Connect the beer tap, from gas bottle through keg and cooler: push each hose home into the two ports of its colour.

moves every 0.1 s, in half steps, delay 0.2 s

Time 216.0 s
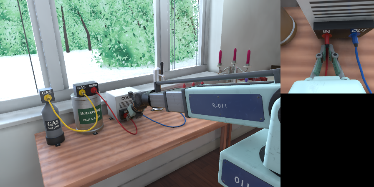C517 R479612502462570561584500553009e512567447

R501500498
R502498497
hold
hold
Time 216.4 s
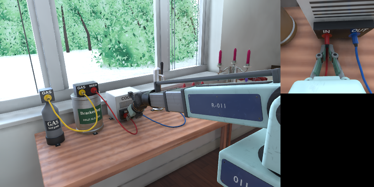C517 R479612502462570561585500553008e513566447

R502498497500500500527
hold
hold
hold
hold
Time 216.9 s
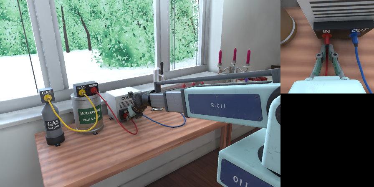C517 R479612502462569561584500553009e513566446

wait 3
R506492492
R514482481500500500503
R534460465502500501500
R554440455503500502505
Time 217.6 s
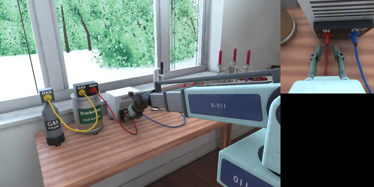C517 R479611502462569561585500553035e513566446

R570424453505500504500
R580420457505502504500
R568432469
R553450480
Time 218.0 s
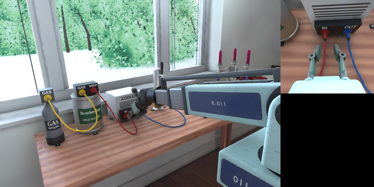C517 R486604496461568562585500553040e520560439

R532470491
hold
hold
hold
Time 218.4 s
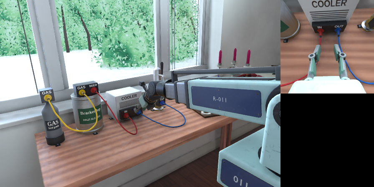C517 R495595492461567563585500553040e529553434

hold
hold
hold
hold
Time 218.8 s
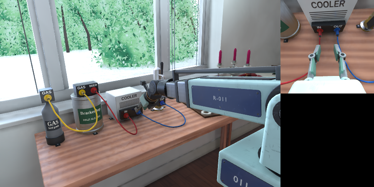C517 R496594492461567563585500553040e529552434

hold
hold
hold
hold
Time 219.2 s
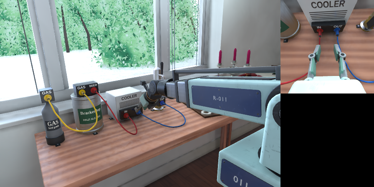C517 R496594492461567563585500553040e529552434

done
